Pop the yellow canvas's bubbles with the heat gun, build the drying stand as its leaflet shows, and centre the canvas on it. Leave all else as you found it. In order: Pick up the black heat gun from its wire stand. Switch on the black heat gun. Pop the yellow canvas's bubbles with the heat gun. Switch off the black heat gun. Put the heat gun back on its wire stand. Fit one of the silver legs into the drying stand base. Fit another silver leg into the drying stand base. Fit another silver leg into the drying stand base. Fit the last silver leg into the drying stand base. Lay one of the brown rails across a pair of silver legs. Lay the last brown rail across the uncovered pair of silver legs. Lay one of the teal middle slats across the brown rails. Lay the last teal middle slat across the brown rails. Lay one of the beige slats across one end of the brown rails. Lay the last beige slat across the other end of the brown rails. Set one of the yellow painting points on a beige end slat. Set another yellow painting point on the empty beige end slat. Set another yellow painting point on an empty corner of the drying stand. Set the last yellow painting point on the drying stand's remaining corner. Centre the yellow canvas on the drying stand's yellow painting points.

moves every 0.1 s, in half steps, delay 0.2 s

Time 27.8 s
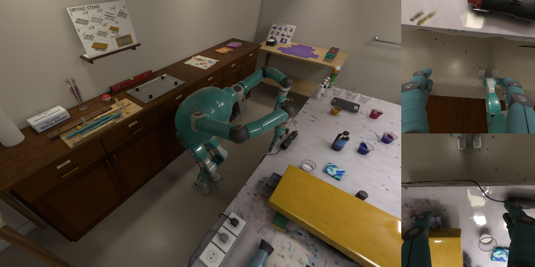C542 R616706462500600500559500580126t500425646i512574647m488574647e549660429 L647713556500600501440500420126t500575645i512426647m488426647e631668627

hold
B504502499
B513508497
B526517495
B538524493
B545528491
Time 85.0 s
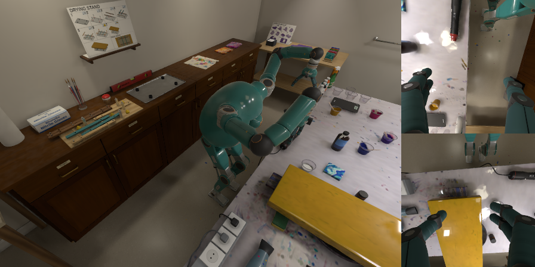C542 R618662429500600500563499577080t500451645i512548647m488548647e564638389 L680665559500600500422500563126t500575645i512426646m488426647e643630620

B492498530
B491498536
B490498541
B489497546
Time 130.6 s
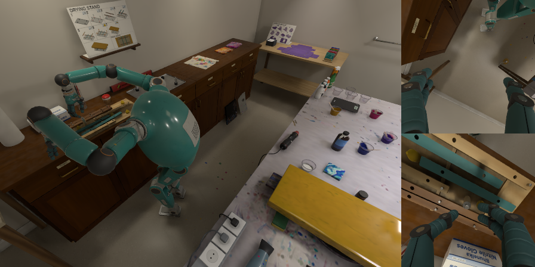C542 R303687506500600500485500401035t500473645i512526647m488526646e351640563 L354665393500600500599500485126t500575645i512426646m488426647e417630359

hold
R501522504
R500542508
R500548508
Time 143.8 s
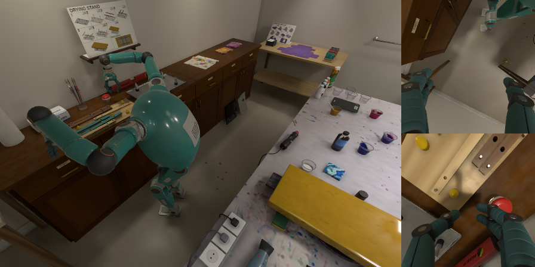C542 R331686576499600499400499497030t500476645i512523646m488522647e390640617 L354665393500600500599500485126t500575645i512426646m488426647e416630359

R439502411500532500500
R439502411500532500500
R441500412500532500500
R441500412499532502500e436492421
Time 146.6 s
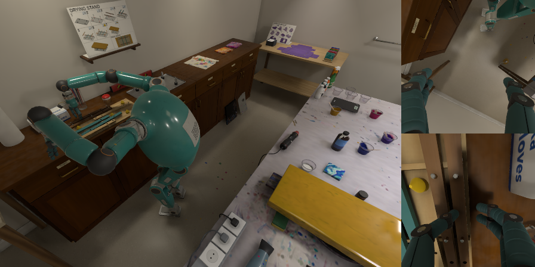C542 R286704522500600499422500562031t500475646i512523646m488523647e349649564 L354665393500600500599500485126t500575645i512426646m488426647e417630359

R510490492
R503496497
hold
hold
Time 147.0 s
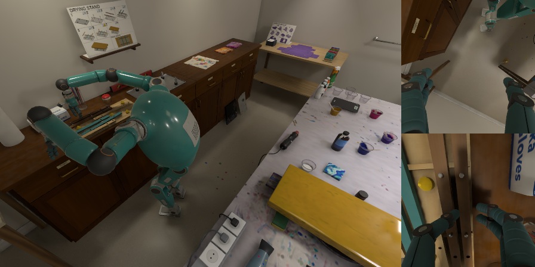C542 R288701521499600500422499562030t500476646i512523646m488523647e349648564 L354665393500600500599500485126t500575645i512426646m488426647e417630359

hold
R500508500
R498514499
R498518499501502498500
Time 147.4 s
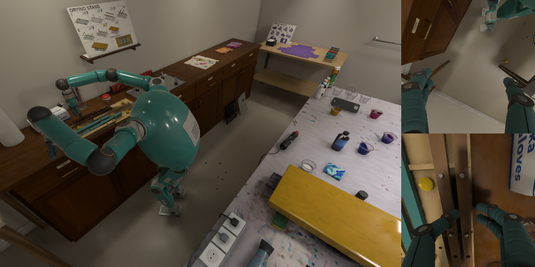C542 R288701521499600500422500562030t500476646i512523646m488523647e349648564 L354665393500600500599500485126t500575645i512426646m488426647e417630359

R498516499
R493510504500500500500
R487504511
R486502513
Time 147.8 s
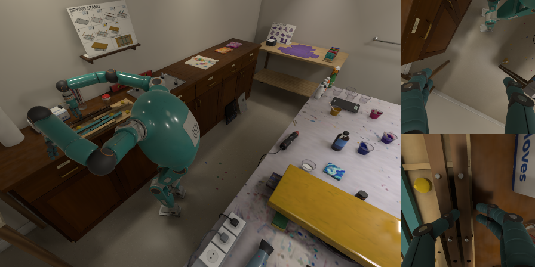C542 R287705521500600500422500563030t500476646i512523646m488523647e349650563 L354665393500600500599500485126t500575645i512426646m488426647e417630359

R486500513
R492490508
R500480500t500501499
R508480492
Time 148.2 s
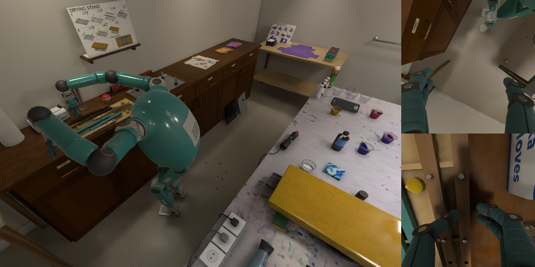C542 R285705523500600500422500563030t500476646i512523646m488523647e349650562 L354665393500600500599500485126t500575645i512426646m488426647e417630359

R513486489e501484502
R510492492t500499500
hold
hold
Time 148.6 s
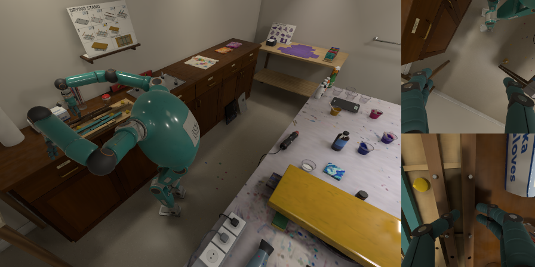C542 R286701522500600500422500563029t500477645i512523646m488523647e349647563 L354665393500600500599500485126t500575645i512426646m488426647e417630359

hold
hold
hold
hold
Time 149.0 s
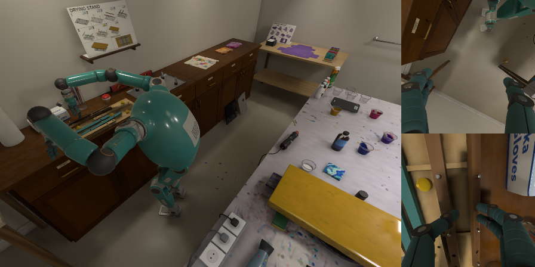C542 R287701522500600500422500563030t500476645i512523646m488523647e349647563 L354665393500600500599500485126t500575645i512426646m488426647e417630359

R496514515
R492528529
R493532525
R495528511
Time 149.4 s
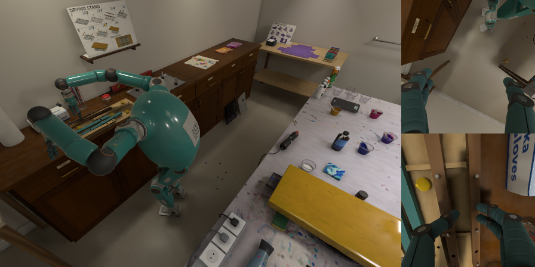C542 R286704525500600500422500563030t500476645i512523646m488523647e349649565 L354665393500600500599500485126t500575645i512426646m488426647e417630359

R496522507
R494514507
R490508508
R490506506
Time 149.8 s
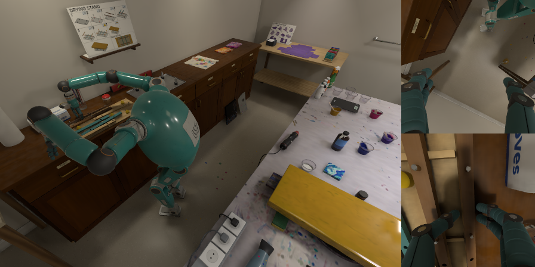C542 R285708527500600500422500563030t500476645i512523646m488523647e349652566 L354665393500600500599500485126t500575645i512426646m488426647e417630359

R490506506
R490506508t500501500
R489510510
R489512510
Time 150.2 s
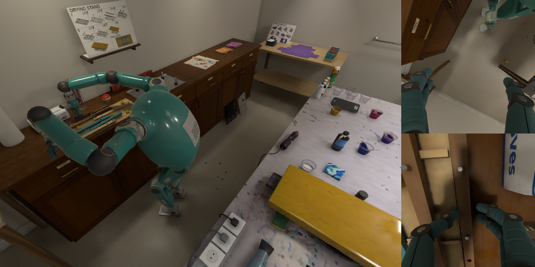C542 R283709528500600500422500563032t500474645i512523646m488523647e348652564 L354665393500600500599500485126t500575645i512426646m488426647e417630359

R489514511t500503500
R489516511t500505500
R491516510t500506500
Rt500507500
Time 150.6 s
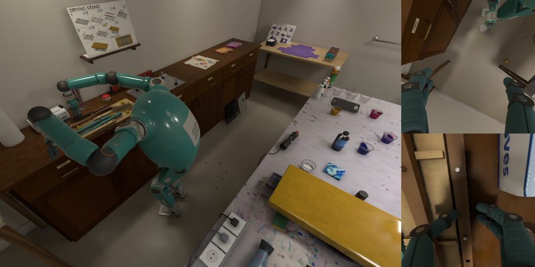C542 R281709529501600499422501562034t500472646i512523646m488523647e348653562 L354665393500600500599500485126t500575645i512426646m488426647e417630359

hold
hold
hold
Rt500501499
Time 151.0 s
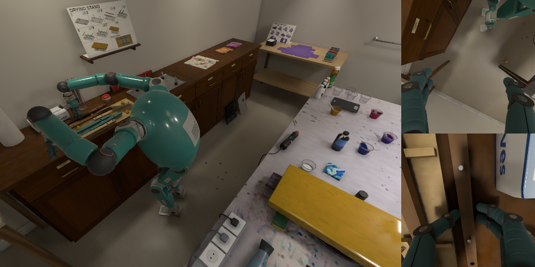C542 R280711530500600500422500563028t500477646i512523646m488522647e348654562 L354665393500600500599500485126t500575645i512426646m488426647e416630359

Rt500500499
hold
hold
R501504498500496500500t500505500i500496500m500496500
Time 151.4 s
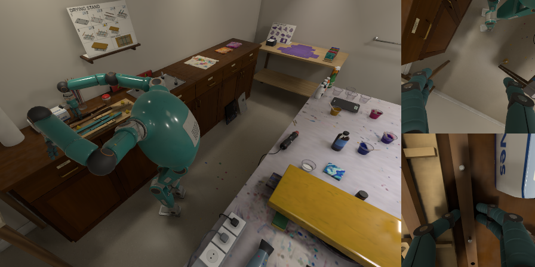C542 R280711531500600500422500563028t500478645i512523646m488522646e348654562 L354665393500600500599500485126t500575645i512426646m488426647e417630359

R501504496500492500500t500504500
Rt500499500m500495500
R501506498i500496500m500499500
Rm500501500
